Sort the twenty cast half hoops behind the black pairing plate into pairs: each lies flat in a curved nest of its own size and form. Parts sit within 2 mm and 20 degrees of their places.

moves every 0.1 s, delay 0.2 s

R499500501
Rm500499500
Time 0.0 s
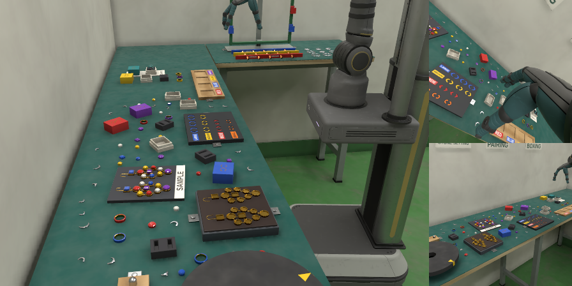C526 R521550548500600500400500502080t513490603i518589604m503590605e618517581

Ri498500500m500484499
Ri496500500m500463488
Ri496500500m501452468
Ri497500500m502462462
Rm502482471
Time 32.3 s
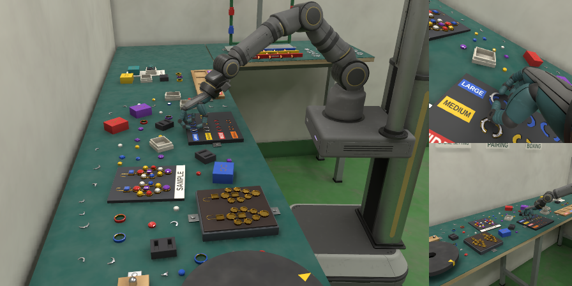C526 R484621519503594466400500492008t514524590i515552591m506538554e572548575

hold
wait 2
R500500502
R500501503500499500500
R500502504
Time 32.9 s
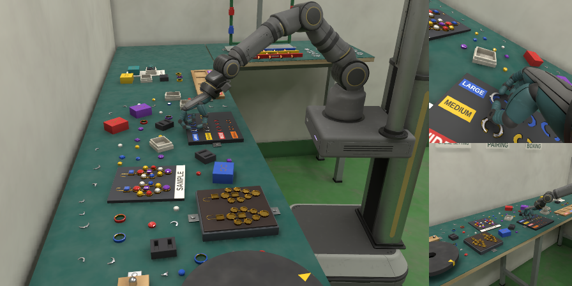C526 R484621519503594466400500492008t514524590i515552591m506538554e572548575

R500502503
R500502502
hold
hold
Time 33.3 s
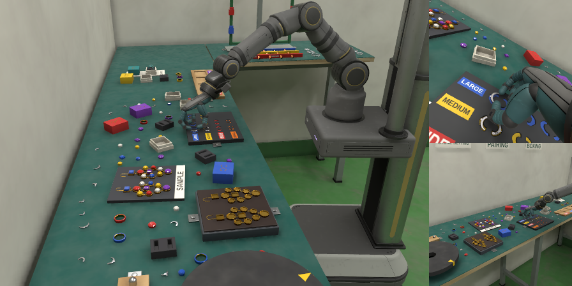C526 R484622520503594466400500491008t514524590i515552591m506538554e571548575

hold
Rt501502499i500497499
Rt500501500i500499500
Rt500499500i500501500
Rt499498500i500502500
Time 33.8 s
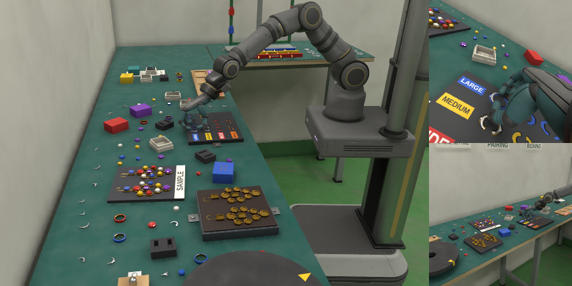C526 R484622520503594466400500491008t514524590i515552591m506538554e571548576

Rt499497500i500503500
Rt500497500i500503500
Rt500497500
hold
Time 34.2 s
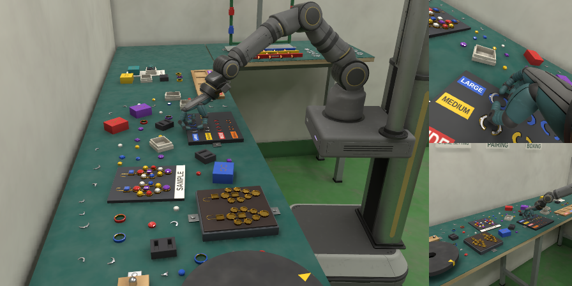C526 R484622520503594466400500491010t514523590i515554591m506538554e571548576

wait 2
R500496501
R501492502
R504486510502502500500t500501500i500501500m500500502
R509483520504506500500i499501500m500499504
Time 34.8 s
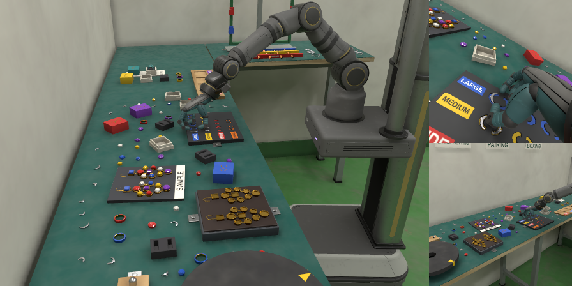C526 R484622520503594466400500491014t514520590i515556591m506538554e571548576

R516482536506511501500m500499506
R523485551509516500500i499501500m500499506
R529490566512520499500
R534494577513524498500
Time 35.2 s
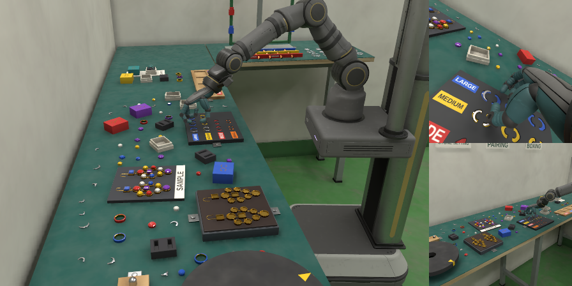C526 R486618525501595469400500497013t514521590i514557591m506537558e576544576

R536497583514526497500m500500501
R537498584514527496500
R534499580514525495500
R531500572513523495500
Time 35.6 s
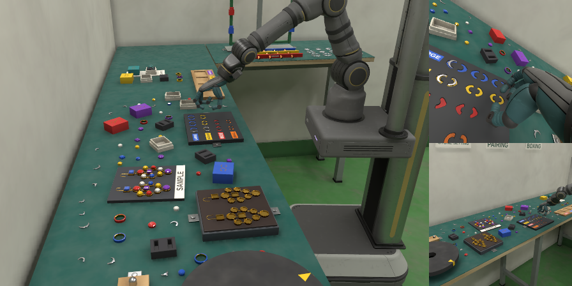C526 R496615548496598482402500521013t514521590i514558591m506536562e591535576

R524500558510518496500
R518500542508513496500
R510500525505508497500
hold
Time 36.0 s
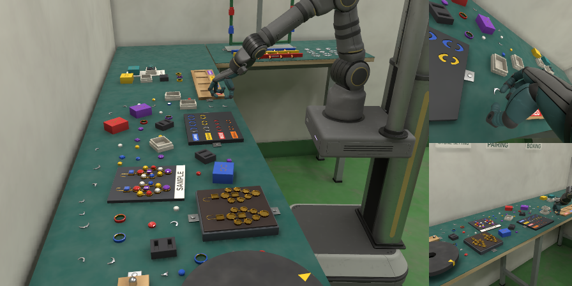C526 R506615572498600496411500545013t514521590i514558591m506536562e600532578

hold
hold
R500500501500500500500
hold
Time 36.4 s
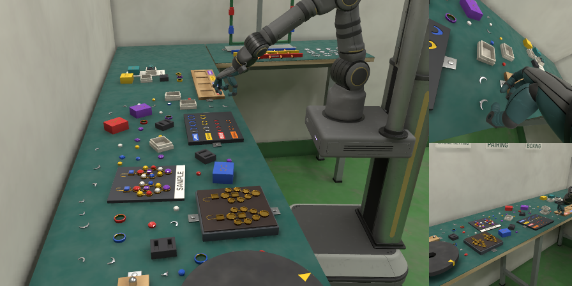C526 R509615578500600500414500552013t514521590i514558591m506536562e601532579

hold
R499501500
R499503500
R500505500
R500507500
R500507500
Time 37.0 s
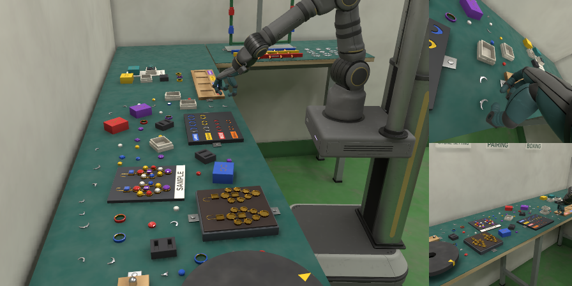C526 R509616578500600500414500551013t514521590i514558591m506536562e601532579

R500508500499499500500
R500507501
R500508501
R500508501
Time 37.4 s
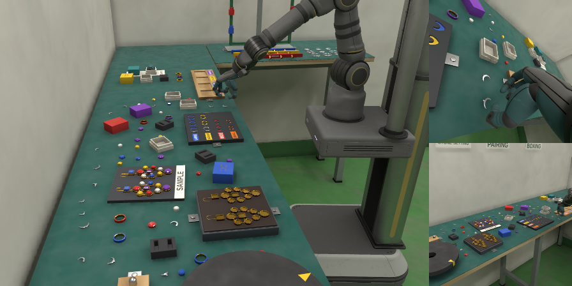C526 R509618578500600500414500551013t514521590i514558591m506536562e600532578

R500508500
R500507500
R500507500
R500507501
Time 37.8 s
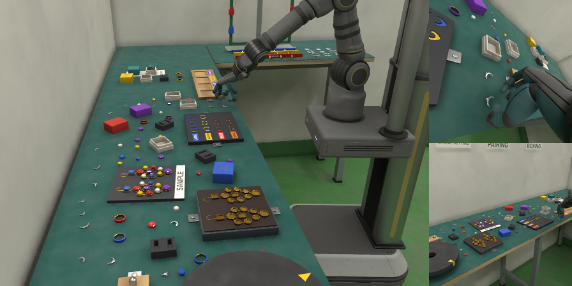C526 R509621578500600500414501551013t514521590i514558591m506536562e599532578

R499507501
R499507501
R499507500
R500507500
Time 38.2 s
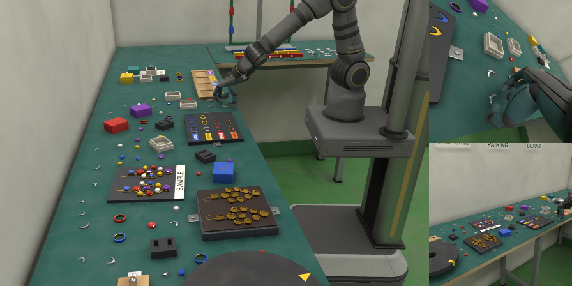C526 R509623578500600500414500551013t514521590i514558591m506536562e598533578

R500506500
R500506501
hold
R500500500
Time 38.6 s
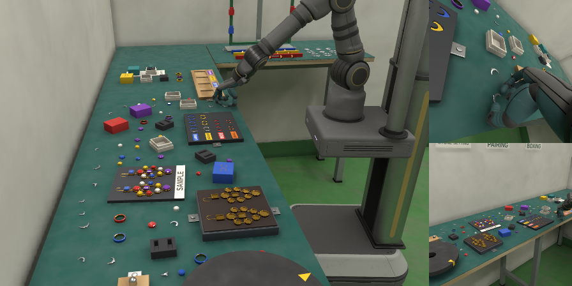C526 R509625578500600500414500551013t514521590i514557591m506536562e596533577

R500499500
Ri500501501
Ri500501501
hold
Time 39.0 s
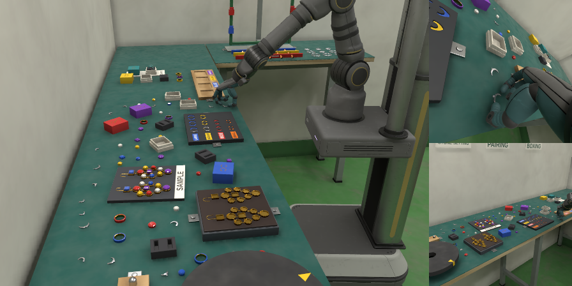C526 R509626578500600500414500551013t514521590i514557591m506536562e596533577

hold
Rt500501501i500499501
Rt500505500i500495500
hold
Ri501495500
Ri501495500
Rt500498500i500499500
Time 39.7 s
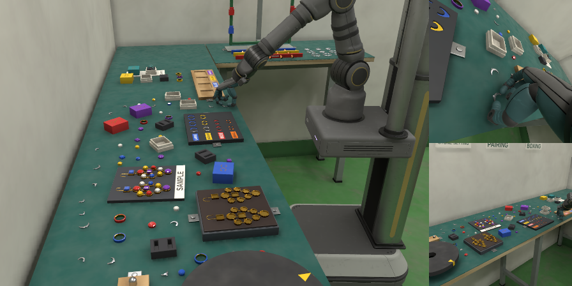C526 R509625578500600500414500551008t514525590i515554592m506536562e596533577

Rt500501498i500497498m500500498
Rm500500497
Rt501504499i501496499
Ri501496499m500500497
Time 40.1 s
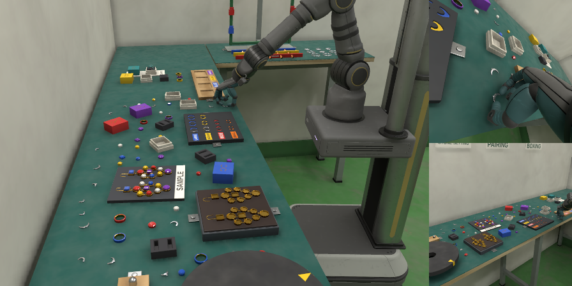C526 R509625578500600500414500551008t514524590i515552591m506536561e596533577

Rt500502499i500497499m500500497
Rt500502499i500497499
hold
hold
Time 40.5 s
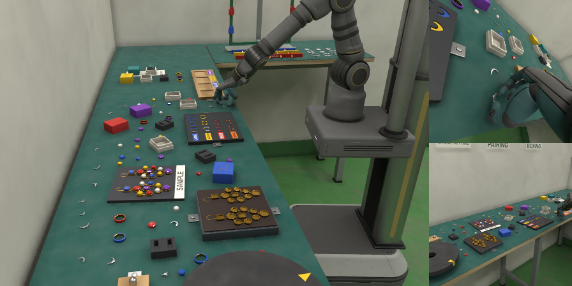C526 R509625578500600500414500551008t514524590i515553592m506537557e596533577

R500495501
R499490500
R494481494500497500500
R487476486500493500500
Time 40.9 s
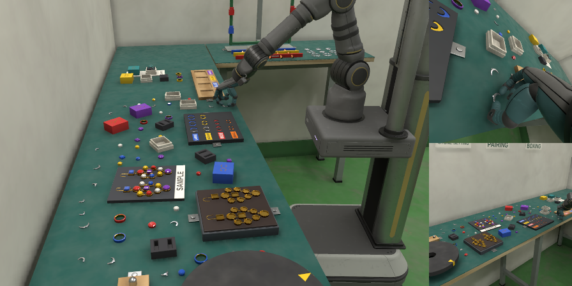C526 R509625578500600500414500551008t514524591i515553592m506536556e596533577

R476476473500486500500
R466480461500480500500
R456487449500473500500m500500501
R450494442499470500500
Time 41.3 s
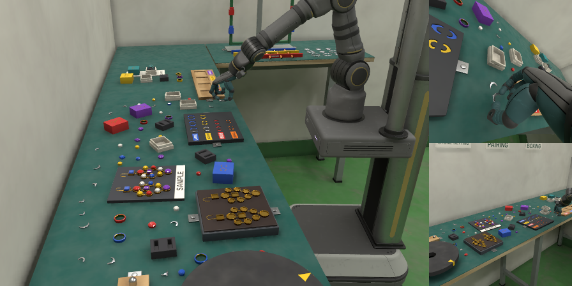C526 R504618573500600500410500543008t514524590i515553592m506536556e597533577

R450503442499469500500
R454511446499472501500
R463516457499477501500m500500499
R473517469499484501500t500503499i501496498
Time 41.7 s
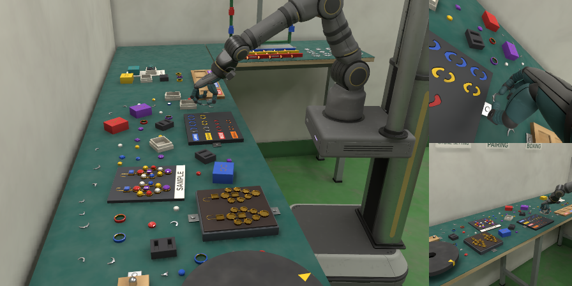C526 R489616555501600500401501511008t514524590i515553592m506536557e586538575

R484512483499490501500i501495498m500501498
R493507492t500504499
Rt500503499i501496499
Rt500502499i501497499
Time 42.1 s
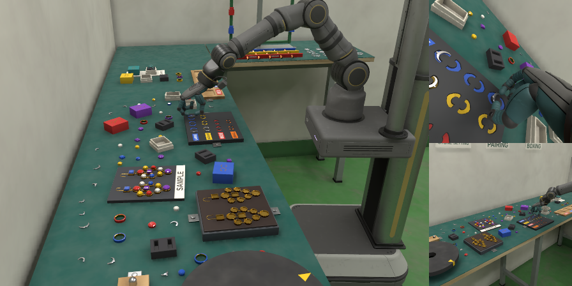C526 R480621544501600500400501493008t514524591i515552592m506537556e575545574

Rm500500501
Ri500497499
R499500501500501500500
R499502501501502500500
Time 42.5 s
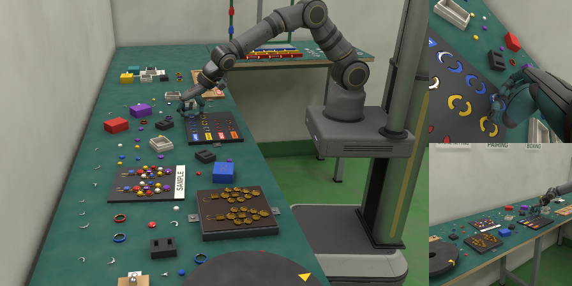C526 R480621544500600499400500492008t514524591i516552592m506537556e575546574

R499503501501503500500
R500503501
R500502500
R500501501
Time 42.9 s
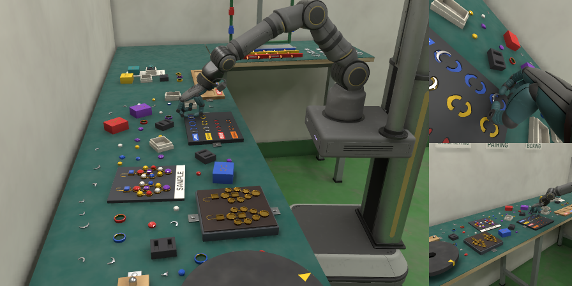C526 R480622544500600500400500495008t514524591i515552592m506537556e575546573

hold
hold
Rt500501499i500499499
Rt500501500i500500501
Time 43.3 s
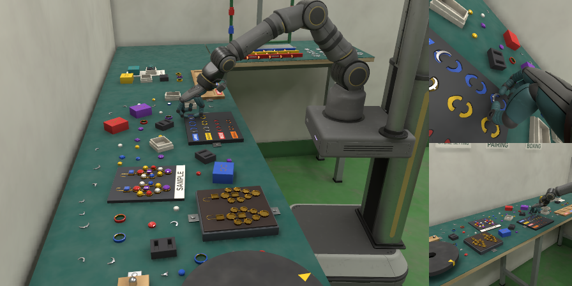C526 R480622544500600500400500495008t514524591i515552592m506537556e575546573

Rt500499500i500501500
Rt500498500i500502500
Rt500497500i500503500
Rt499496500i499504500
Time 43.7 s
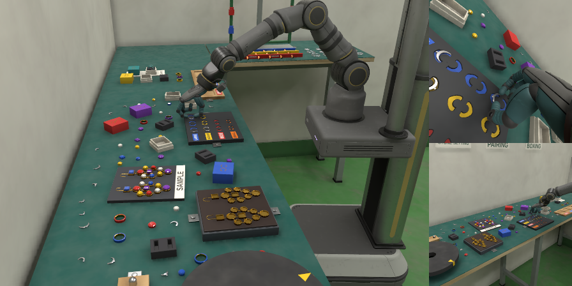C526 R480622544500600500400500495009t514523591i515552592m506537556e575546573

Rt499496501i499504501
Rt499496500i499504501
hold
Rt500498500i500503501
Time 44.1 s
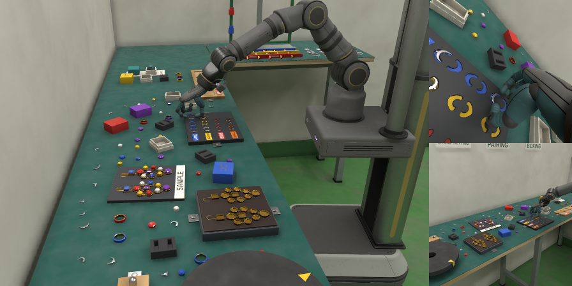C526 R480622544500600500400500495014t514520591i514556591m506537556e575546573

Rt501501500
Rt501503500
hold
hold
hold
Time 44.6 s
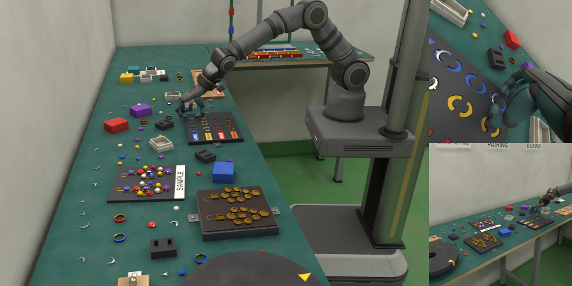C526 R480622544500600500400500495015t514519591i515557592m506537556e575546573

R501500501i499502501
R502500501
R504500501i499501501
R504501502
hold
R502501501
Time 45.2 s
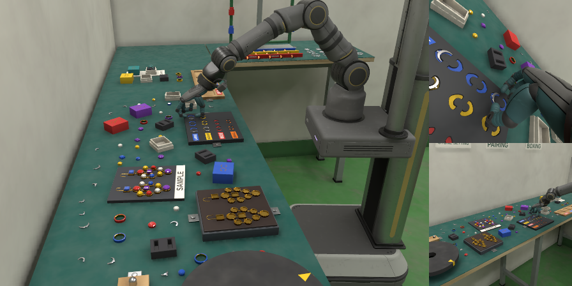C526 R481622544500600500400500495014t514521591i514558592m506537556e575546573

Ri500499500
hold
Ri500498500
hold
R500499500
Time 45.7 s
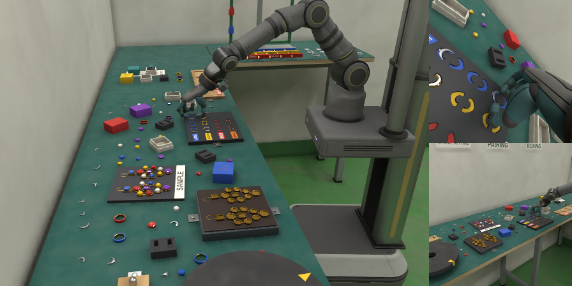C526 R481622545500600500400500495014t514521591i514558592m506537556e576545573

R500495501
R501489504500503499500
R504483510500508500500i500501500m500500501
R509481521500517500500m500499503
R516484533500526500500m500499504
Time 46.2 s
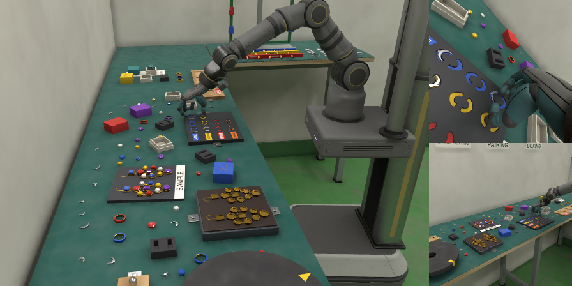C526 R482621545501600500400501497014t514521591i514557592m506537556e576545573

R522488545500536500500m500499504
R526493554500544500500m500500503
R528498557500548500500
R527503556500547500500
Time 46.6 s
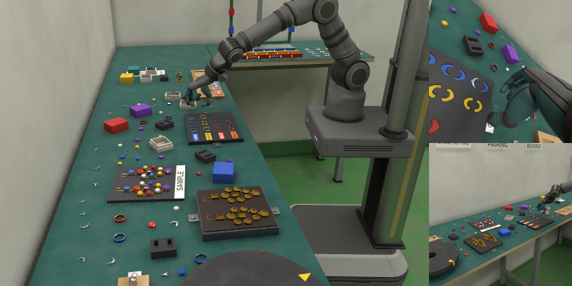C526 R487616556501600500403501526013t514521591i514558592m506536560e582541572

R524508548500540500500m500500501
R518513538501531500500
R512515525501521500500
R506515514
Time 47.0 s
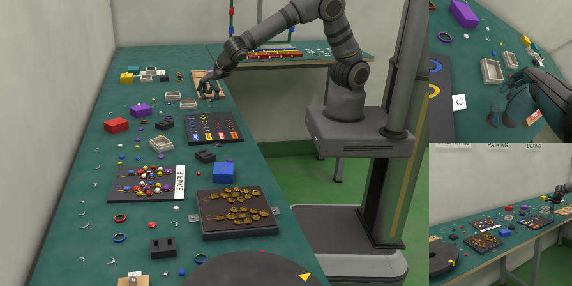C526 R495617573500600499428501569014t514521591i514558592m506536562e587538570

R503511506
hold
R500502500
hold
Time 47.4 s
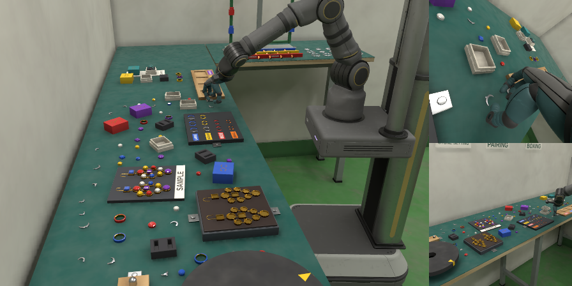C526 R497621577500600500438500578013t514521591i514558592m506536562e586539569

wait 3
R499502500
R498504499
R497506499
R497506499
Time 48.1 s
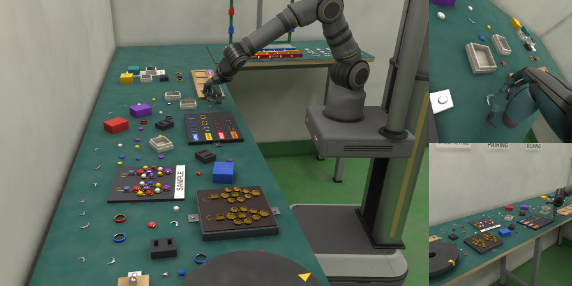C526 R497622577500600500438500578013t514521591i514558592m506536562e585539569

R498506499
R499506500
R500506500
R500507501500501499500
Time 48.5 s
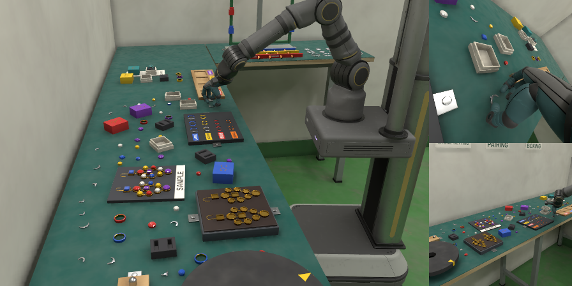C526 R497624577500600500438500578013t514521591i514558592m506536562e584540568

R500506501
hold
R500499500500500500500
hold
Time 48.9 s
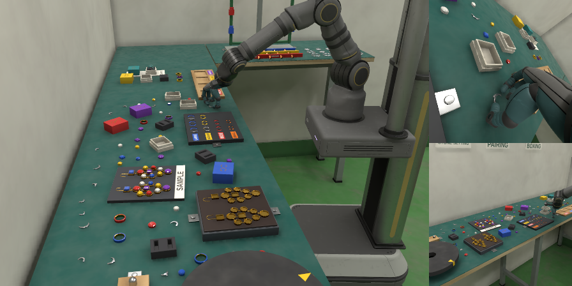C526 R496625577500600500438500579013t514521591i514557591m506536562e583541568

Rt500501500
R500500501i500501500
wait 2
Rt500504500i500496500
Rt500505500
Ri500495500
Ri500495500
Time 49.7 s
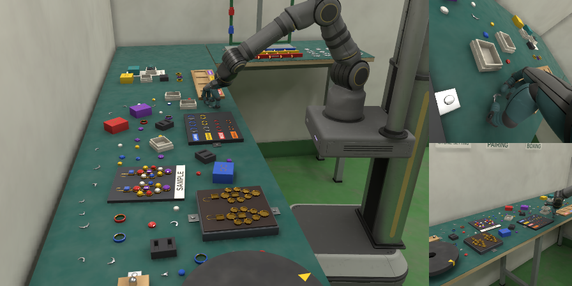C526 R496625577500600500438500579012t514522591i514557591m506536562e583541568

Rt500499500i500499500
Rt500499499i500498499m500500499
Rt500502498i500497498m500500497
Rt500502498
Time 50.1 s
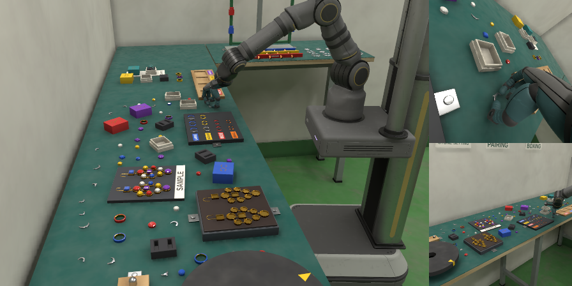C526 R496625577500600500438500579007t514525591i515554592m506536562e583541568

Rt501504499i501496499m500500497
Rm500500497
hold
Rm500500497
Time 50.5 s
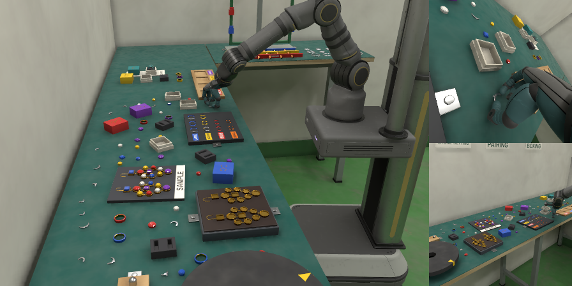C526 R496625577500600500438500579008t514524590i515553591m506536559e583541568

Rt500504498
hold
Rm500501498
R500497500
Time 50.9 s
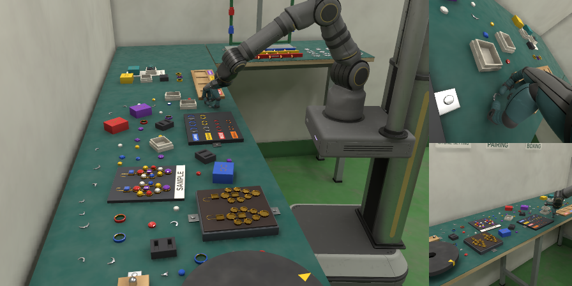C526 R496625577500600500438500579008t515524591i515553592m506537556e583541568

R500494500
R500488500
R500483501
R498481496500497500500
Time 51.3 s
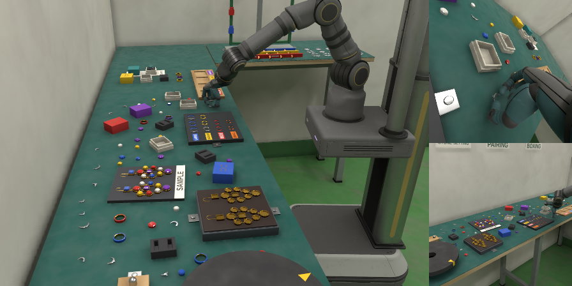C526 R497624577500600500438500579008t515524590i515553592m506537554e583541568

R496483490500493500500
R492488477500485500500
R488494464500477500500
R484498452500470500500
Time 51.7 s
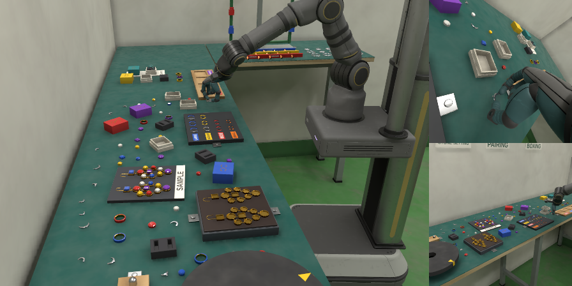C526 R496619575500600500435500576008t515524590i515553592m506537554e585539569

R481499443500464500500
R479500438499461500500
R479500435499460500500
R480502438499461500500
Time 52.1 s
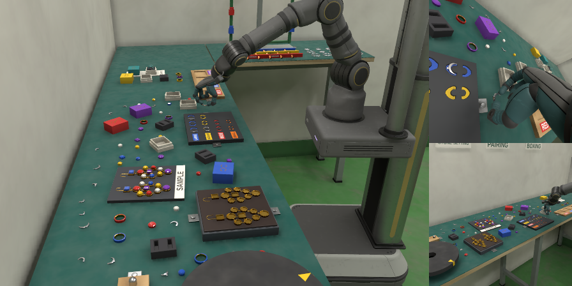C526 R491618559501600501414500550008t515524590i515553592m506537554e585540568

R481505443499464501500
R484508454499471501500
R488509466499478501500
R493508478499486500500
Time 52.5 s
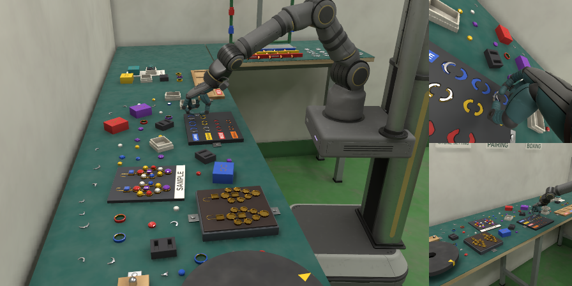C526 R485619539501600501400501510008t515524590i515553592m506537554e579544567

hold
hold
hold
hold
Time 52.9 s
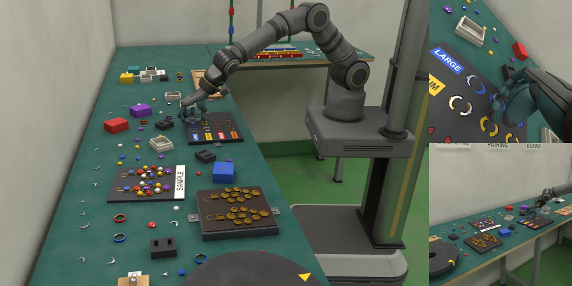C526 R482621531500600500400500494008t515524590i515553592m506537554e575547567

hold
R500501501500501500500
R500502501500502501500
R500503501
R500503501
R500501501500501500500
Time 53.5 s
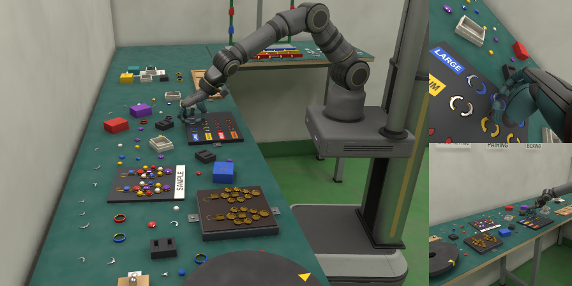C526 R482622532500600500400500495008t515524590i515553592m506537554e575547567

hold
hold
Rt500503499i500496498
Rt500501499i500498499
Rt500499500i500501500
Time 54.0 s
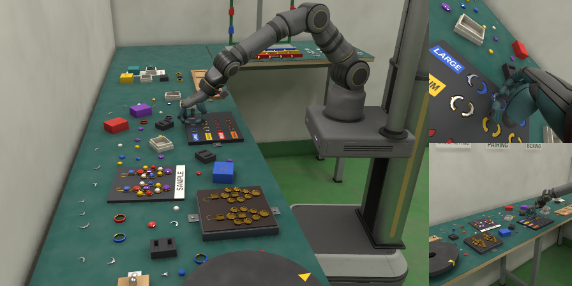C526 R482622532500600500400500496008t515524590i515553592m506537554e575547566

hold
Rt500498500i500502500
Rt500497500i500503500
Ri500504500
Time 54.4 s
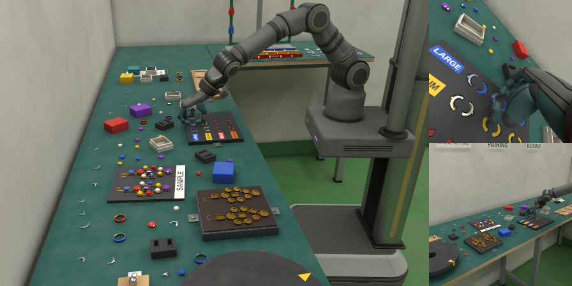C526 R482622532500600500400500496009t515524590i515553591m506537554e575547566

hold
hold
hold
R500497501t500501500i499500500m500499505
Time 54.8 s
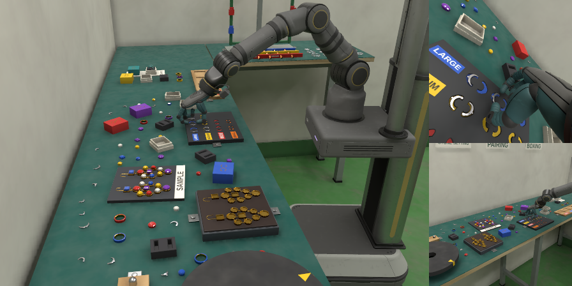C526 R482622532500600500400500496014t515521590i515557591m506537554e575547566

R500493501t500505500i500496500m500499508
R500485501
R500478501i500496500
R500476500t500501499i500499499
R500478500t500499500i500499500
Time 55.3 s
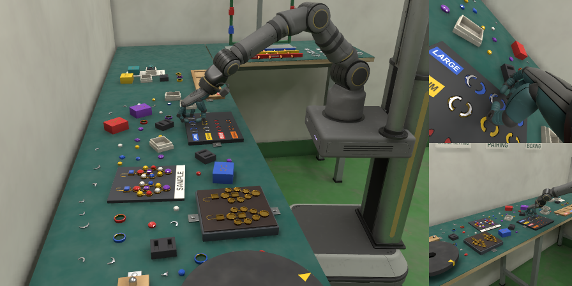C526 R482621532500600500400500496009t515524591i515555591m506536561e575547567

R499485501t500498500
R499492501t500501499i500497499m500500499
R500497501t500499500i500500501m499500500
Rt500503499i500498499
